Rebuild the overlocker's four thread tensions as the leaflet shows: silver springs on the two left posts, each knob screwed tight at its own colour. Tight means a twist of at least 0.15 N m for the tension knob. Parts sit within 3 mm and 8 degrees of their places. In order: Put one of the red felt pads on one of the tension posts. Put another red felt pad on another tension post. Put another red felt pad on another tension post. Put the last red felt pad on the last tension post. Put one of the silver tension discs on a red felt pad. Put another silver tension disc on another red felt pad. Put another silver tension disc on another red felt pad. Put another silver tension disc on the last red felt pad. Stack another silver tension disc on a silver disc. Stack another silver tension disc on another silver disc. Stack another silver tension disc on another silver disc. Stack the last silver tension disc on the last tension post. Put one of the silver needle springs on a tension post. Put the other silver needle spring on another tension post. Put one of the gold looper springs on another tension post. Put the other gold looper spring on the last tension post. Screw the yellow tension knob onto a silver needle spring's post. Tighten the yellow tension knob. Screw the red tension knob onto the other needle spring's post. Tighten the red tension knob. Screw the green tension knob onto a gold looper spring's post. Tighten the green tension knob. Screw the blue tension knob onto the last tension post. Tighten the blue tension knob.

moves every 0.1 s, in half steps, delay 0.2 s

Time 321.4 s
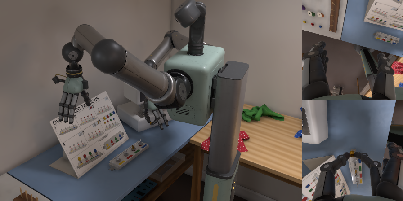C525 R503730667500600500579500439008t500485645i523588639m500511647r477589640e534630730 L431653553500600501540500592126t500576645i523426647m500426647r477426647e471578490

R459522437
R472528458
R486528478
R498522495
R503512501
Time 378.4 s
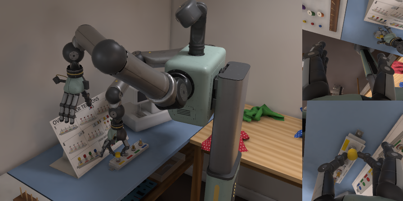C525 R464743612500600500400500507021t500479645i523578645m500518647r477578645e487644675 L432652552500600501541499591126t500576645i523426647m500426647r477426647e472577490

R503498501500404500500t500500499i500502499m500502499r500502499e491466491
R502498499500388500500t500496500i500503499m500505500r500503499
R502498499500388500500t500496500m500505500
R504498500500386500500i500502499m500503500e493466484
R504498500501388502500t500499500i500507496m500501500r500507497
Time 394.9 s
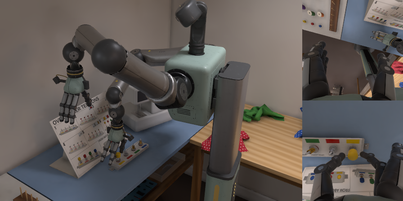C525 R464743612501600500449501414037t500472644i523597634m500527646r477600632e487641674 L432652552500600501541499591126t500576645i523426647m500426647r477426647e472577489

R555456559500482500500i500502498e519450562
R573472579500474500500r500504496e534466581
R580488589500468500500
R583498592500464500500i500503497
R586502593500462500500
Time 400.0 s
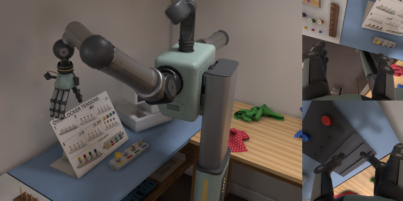C525 R596735801500600500597500525037t500472644i523601631m500527646r477599632e597630735 L419652562500600501540499592126t500576645i523426647m500426647r477426647e458577500

B541491501
B532493501
B519496501
hold
hold
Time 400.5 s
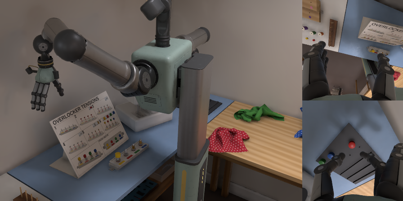C525 R574735817501600499597500525037t500472644i523601631m500527646r477599632e577629749 L398652577500600501540500592126t500576645i523426647m500426647r477426647e439577514

R508508490 B500500500
R508526490
R507542492
R507546492
R509534491e493500503
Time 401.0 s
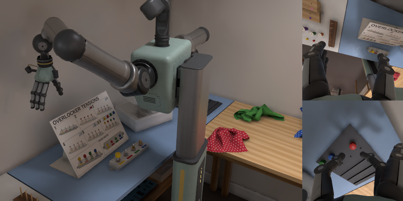C525 R575738816500600500597500525037t500472644i523601631m500527646r477599632e575630751 L398652577499600501540499592126t500576645i523426647m500426647r477426647e437577515

R509520491503500501500e495494502
R507506492
hold
hold
hold
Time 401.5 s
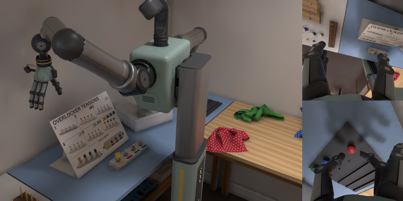C525 R576746815500600500597500525037t500472644i523601631m500527646r477599632e573630752 L397652578499600501540500592126t500576645i523426647m500426647r477426647e437577515

hold
R501498497
R500498496
R499498494
hold
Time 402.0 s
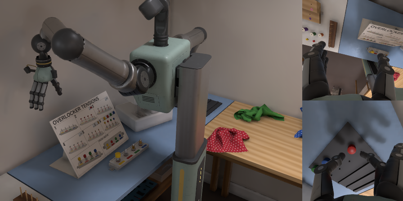C525 R576746815500600500597500525037t500472644i523601631m500527646r477599632e573630752 L397652578500600501540500592126t500576645i523426647m500426647r477426647e437577515

hold
hold
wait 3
R500506500500498500500
R500518500500494500500
R498524501500492500500
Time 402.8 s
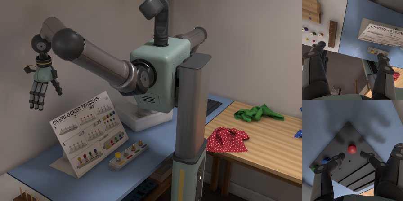C525 R576747815500600500597500525037t500472644i523601631m500527646r477599632e572630752 L397652578500600501540500592126t500576645i523426647m500426647r477426647e437577515

R498522501500494500500
R500516500
R503510497
hold
hold
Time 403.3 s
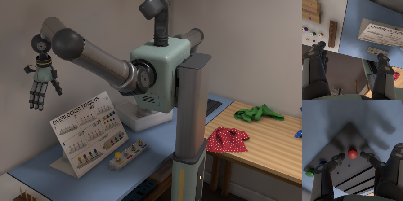C525 R576753816500600500595500530037t500472644i523601631m500527646r477599632e568633754 L397652578500600501540500592126t500576645i523426647m500426647r477426647e437577515

R499498498
hold
Ri500502498m500499500r500503497
Rt500504500m500496500
hold
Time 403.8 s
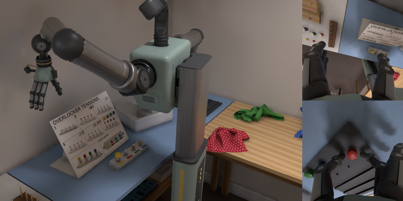C525 R575753816500600500595500530037t500472644i523600631m500527646r477599632e568633754 L397652578500600501540500592126t500576645i523426647m500426647r477426647e437577515

Rm500496500
Rt500504500m500496500r500504496
Rt500504501m500496501
Rm500496501
Rt500504500m500495500
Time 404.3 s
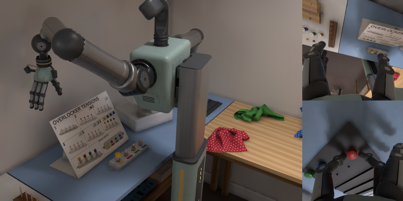C525 R575753816500600500595500530028t500476644i523600632m500521646r477598633e568633754 L397652578500600501540500592126t500576645i523426647m500426647r477426647e437577515

Rt500501500m500498499
Rt500504499i500502498m500493498r500504497
Rt500507498i500499501m500489496r500501499
Rt500509497i500495504m500486495r500497503
Ri500493505r500493505
R501494497t500510497i500493505r500494505
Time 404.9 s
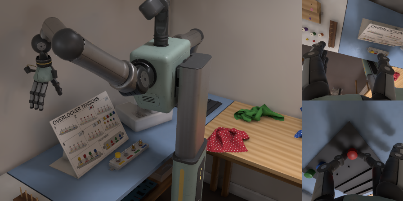C525 R575753816500600500595500530022t500478645i523598633m500518647r477599632e568633754 L397652578500600501540500592126t500576645i523426647m500426647r477426647e437577515

R501486497t500509497i500493505r500493505
R501472497i500493504r500493504
R502456499i500494504
R502440499i500495503r500494503
R501434497i500495503r500493504
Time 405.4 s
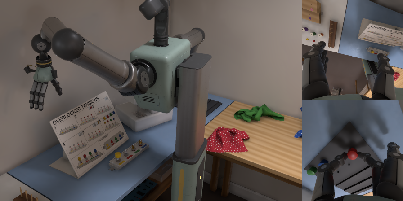C525 R575749816500600500595500530021t500479645i523587641m500518646r477588640e570632753 L397652578500600501540500592126t500576645i523426647m500426647r477426647e437577515

R503444497i500497501r500493504
R503464497i500498501r500493503
R499482498i500498501
Ri500497501r500497501
R501498497
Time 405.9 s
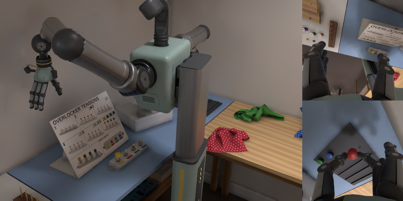C525 R575736816500600500595500530021t500479645i523582643m500518646r477578645e577626749 L397652578500600501540500592126t500576645i523426647m500426647r477426647e437577515

hold
Ri500498501 B499500500
B492502500
B479504500
B464507500
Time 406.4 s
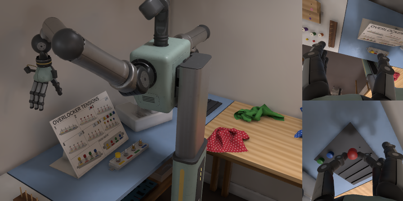C525 R576736815500600500595500530021t500479645i523578645m500518646r477577645e578626749 L397652578500600501540500592126t500576645i523426647m500426647r477426647e438577514

B452510499
B445512499
B444512499
B448511500
B456509500
